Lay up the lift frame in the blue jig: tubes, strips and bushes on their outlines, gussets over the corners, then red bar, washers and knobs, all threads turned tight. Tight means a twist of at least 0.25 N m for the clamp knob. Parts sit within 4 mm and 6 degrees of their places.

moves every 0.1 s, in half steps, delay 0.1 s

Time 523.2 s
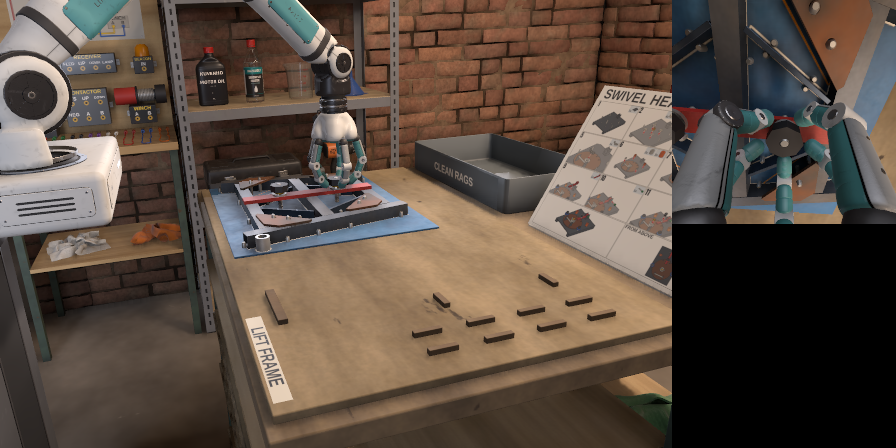C520 R499585555499600500586500449047t500469646i530490647m519526646r482526646l470490647e437464500

R498498498500506500500t500504500i495502500m496495500r503497500l505502500
R498498498500532500500t500499500i495502500m497496500r503496500l505502500
R498498498500560500500t500499500i500500499m501500500r503496500l505502500
R498498498500574500500t500512495i485505492m491487492r509487493l515504492
R498498498500576498500t500521490i473510484m483478484r515478484l526507484
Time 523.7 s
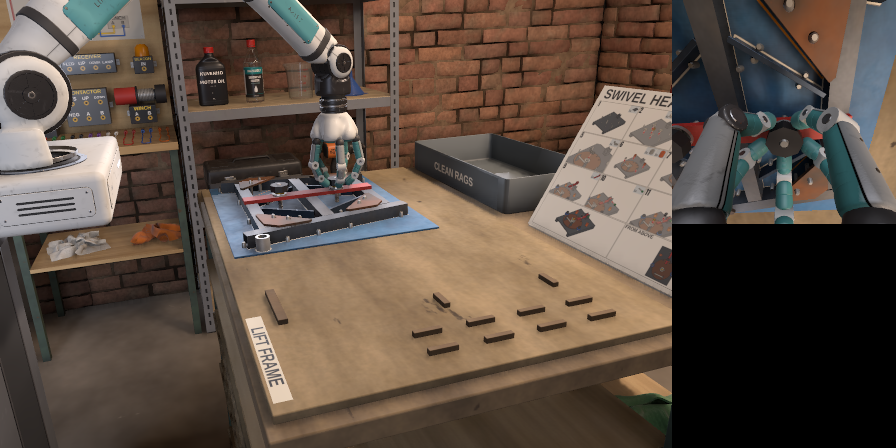C520 R499585555499600500571500430037t500472647i525490648m516521647r485521647l475493648e437464500

R498496498500576498500t500523488i470511481m482476482r515475481l529507481
R500496498500572500500t500525486i469514479m477476480r514471479l531504480
R498494498500546500500t500527484i469519476m473477477r513467476l535500477
Rt500529481i468523473m469478473r512463473l539495473
Ri470526473m467479473r510463473l539492473
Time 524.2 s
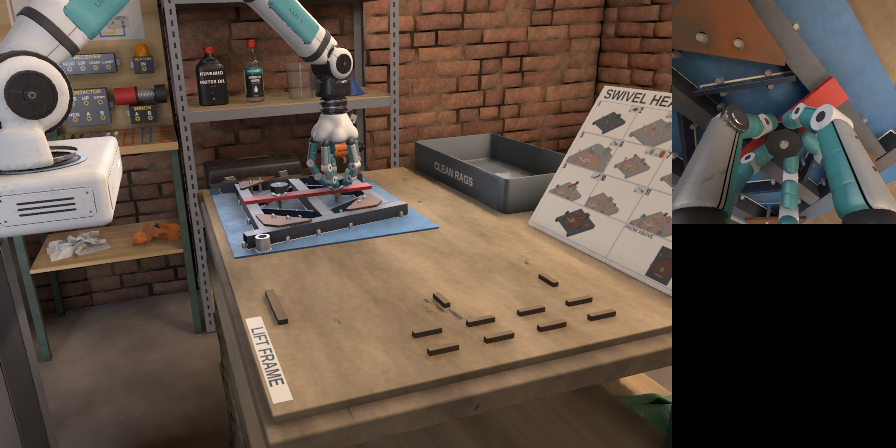C520 R499586555500600500518500402032t500475646i519484645m521513645r494523645l477502645e437464500

Ri470527473m466480473r509462473l539490473
R498492498500508500500i471528473m465481474r508461473l540489473
R498494498500528500500m464481473l540488472
R498494498500550500500i471530473m463482473r507460472l540486472
R498492498498560500500i472531473r506460472l541484472
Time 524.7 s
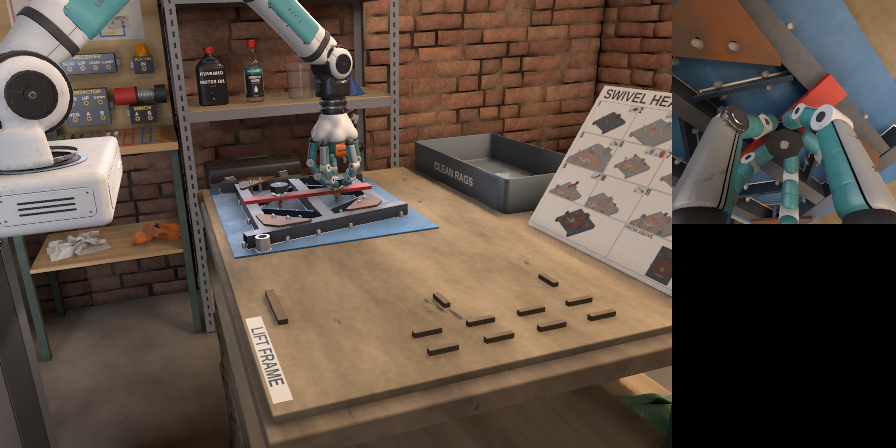C520 R499586555500600500510500401032t500476646i519484645m521513645r495523645l477502645e437464500

R499492496498558500500t501529481i473532473m461484473r505459471l541482472
R499494496500540500500t501529481i474533473l541479472
Rt501529481i475534473m461484473r504458472l542475472
Rt501530480i476536473m466482474r503458472l543473471
Ri477537474m466482474r502457472
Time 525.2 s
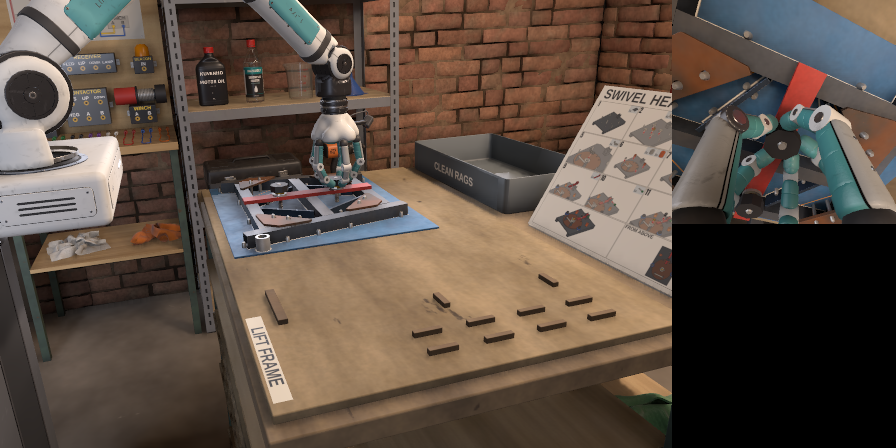C520 R500586555500600500475500403031t500476646i517484644m516516645r494523645l475505644e437464500

Rt501523486i476528477m473484480r503464478l541482475
Rt500508496i490509494m491494495r503487494l517495493
R494494497500504500500t500499500i501500500m501500500r501500500l500500501
Rr499501500l499500500
R496494499500504500500i501502500m499501500
Rt500500499m498501500r498500500l499499500
R498494498t500498499i502501499m499503499r497501499l497498499
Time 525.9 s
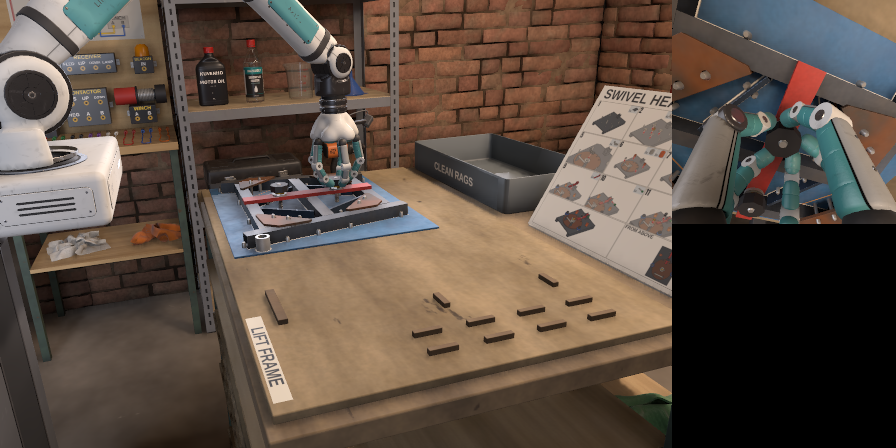C520 R499585555500600500474500404036t500473646i519482645m519517645r494525645l473506645e437464500

R498474498t500493499i508501500m501508499r492505500l492494500
R497450495t500489500i515500500m504513500r486508501l491488501
R498434491t500488501i519504502m506514501r485508502l490487502
R497428481t500490501i515503502m506511502r488507502l491488502
R496434456m504506501r493504501
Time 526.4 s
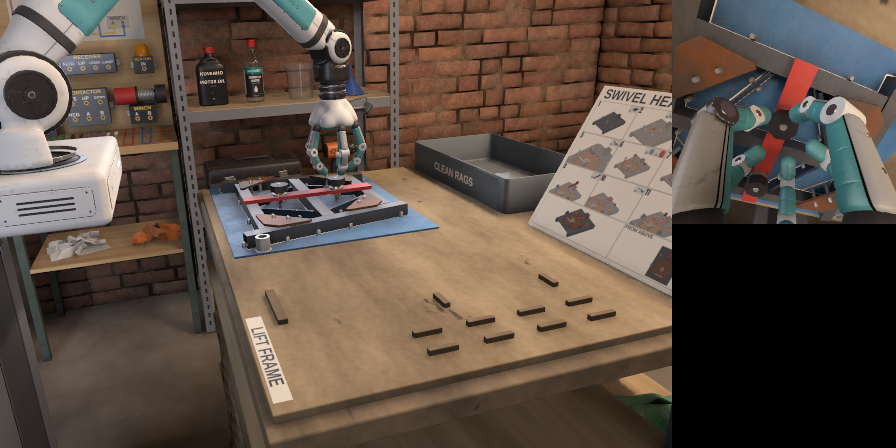C520 R499574554500600500473500404061t500461646i535485646m522530646r480532646l464493646e433458495

R493448431r497502500l496495500
R491466411i501501500
R491480398
R490488392
R488492390
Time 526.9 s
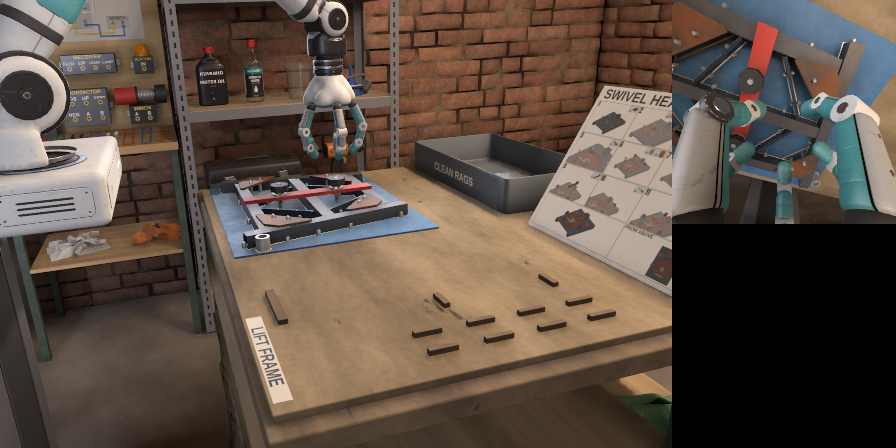C520 R497564532500600500473500404070t500457647i540487647m525534646r475535646l459487646e425447481

R489494388
R489496388
R488496390
R488494390
R491494388
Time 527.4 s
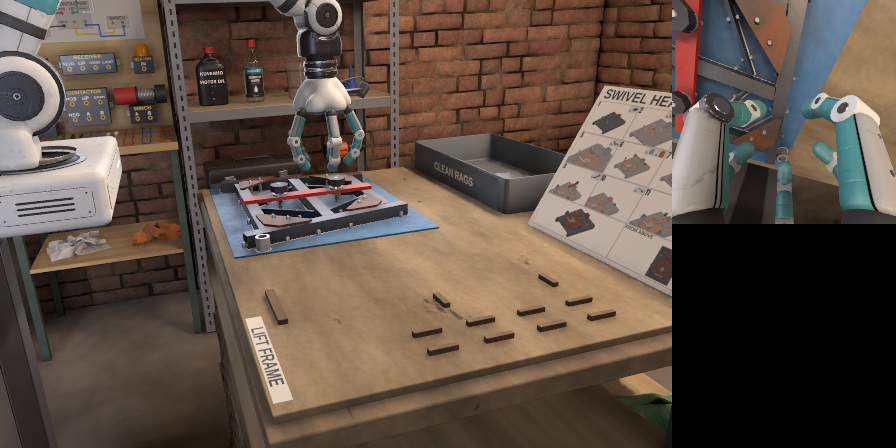C520 R495563502500600500473500404070t500457647i540487647m525534646r475535646l459487646e418440468

R491496388
R488496390
R488496390
R488494390
R490494394
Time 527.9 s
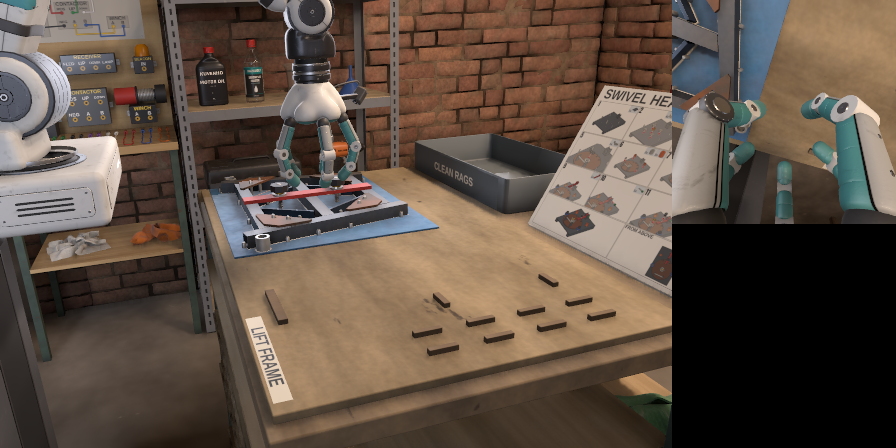C520 R492562474500600500473500404070t500457647i540487647m525534646r475535646l459487646e413438460

R492496415
R495496442
R497498471
hold
hold
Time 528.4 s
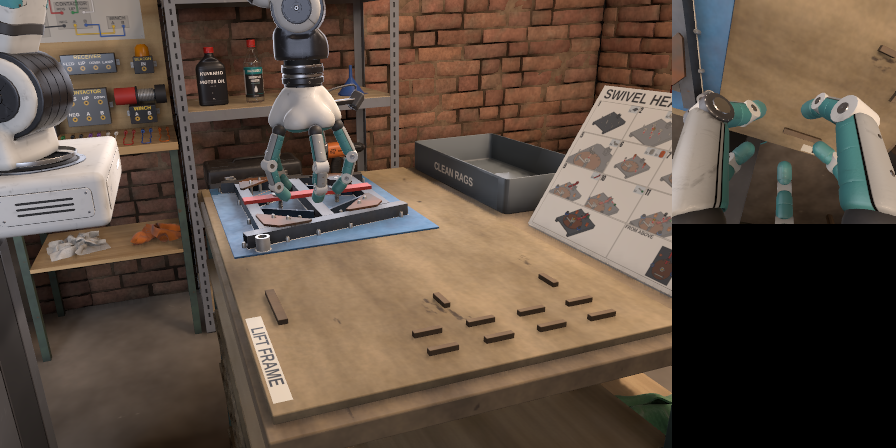C520 R491561455500600500473500404070t500457647i540487647m525534646r475535646l459487646e410437456

R498498500
hold
hold
hold
hold
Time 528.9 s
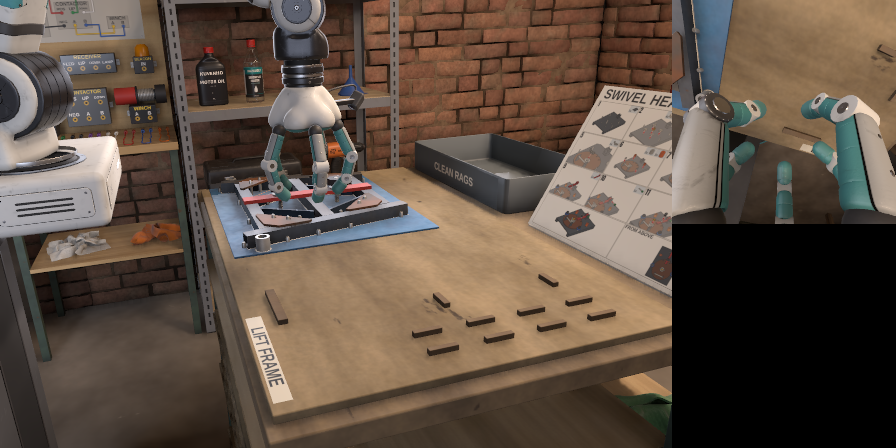C520 R491561455500600500473499404070t500457647i540487647m525534646r475535646l459487646e410437456

hold
hold
hold
hold
hold
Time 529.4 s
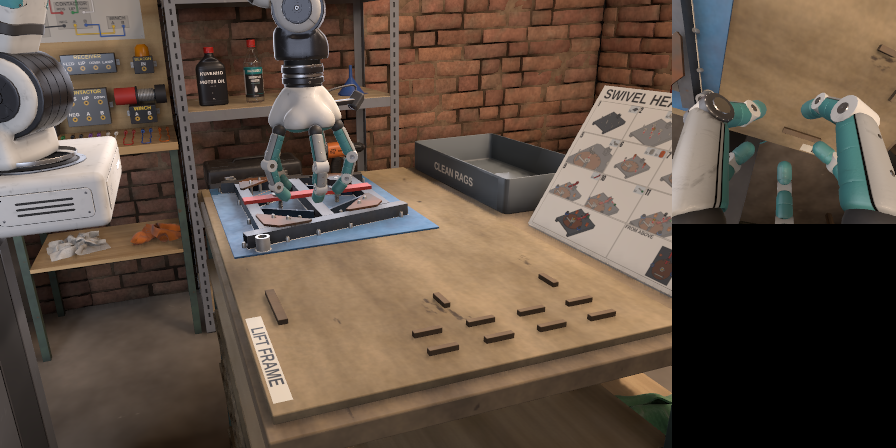C520 R491561455500600500473499404070t500457647i540487647m525534646r475535646l459487646e410437456

done
